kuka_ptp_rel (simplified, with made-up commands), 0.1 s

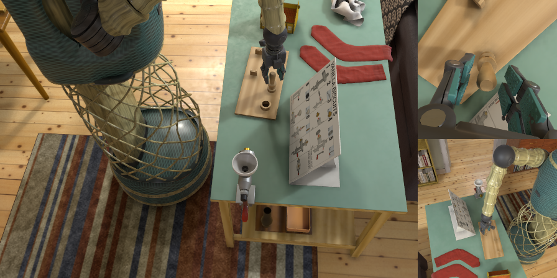R joints 122 -18 13 112 -16 -8 109, 598 -2 108, 0 -1 -100, 94 33 0, 49. Torso joints 751. Base. Camera 568 -1109 1489, -12 50 -86, 99 9 -9

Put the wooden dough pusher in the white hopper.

PTP_REL {A1 -0.11, A2 0.05, A3 -0.02, A4 -0.03, A5 -0.01, A6 0.00, A7 -0.04}
GRIP(8.5)
